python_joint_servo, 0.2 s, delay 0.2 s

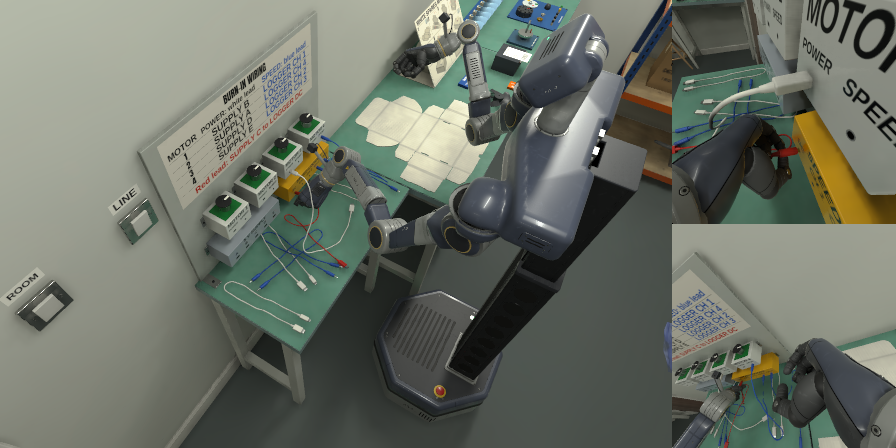R joints 53 44 -12 93 70 -104 41, 488 -324 373, 11 87 -48, 93 -26 -26, 6, tips 17 32 106, 18 63 108, 6 43 74, -10 40 66, -21 39 60. L joints -16 43 -28 48 -21 -84 143, 630 65 74, 54 -15 -83, -1 -99 17, 0, tips 16 -42 106, 20 -50 107, 7 -45 61, -10 -43 56, -22 -42 51. Torso joints 666. Base. Camera 70 819 1216, 28 -51 -81, -86 -51 2
right.servo_j([0.928, 0.774, -0.205, 1.628, 1.214, -1.816, 0.710])
right.gripper.move(0.006)
right.move_thumb(0.017, 0.032, 0.106)
right.move_index(0.018, 0.063, 0.108)
right.move_middle(0.006, 0.043, 0.074)
right.move_ring(-0.010, 0.040, 0.066)
right.move_little(-0.021, 0.039, 0.060)
left.servo_j([-0.274, 0.742, -0.496, 0.841, -0.373, -1.462, 2.490])
left.gripper.move(0.000)
left.move_thumb(0.016, -0.042, 0.106)
left.move_index(0.020, -0.050, 0.107)
left.move_middle(0.007, -0.045, 0.061)
left.move_ring(-0.010, -0.043, 0.056)
left.move_little(-0.022, -0.042, 0.051)
torso.move(0.666)
base.move(0.000, 0.000, 0.000)

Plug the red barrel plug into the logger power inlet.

right.servo_j([0.927, 0.775, -0.206, 1.625, 1.212, -1.814, 0.709])
right.gripper.move(0.007)
right.move_middle(0.006, 0.044, 0.073)
left.servo_j([-0.282, 0.753, -0.492, 0.803, -0.370, -1.440, 2.498])
left.move_thumb(0.022, -0.064, 0.089)
left.move_index(0.025, -0.029, 0.090)
left.move_middle(0.007, -0.045, 0.063)
left.move_little(-0.021, -0.042, 0.051)
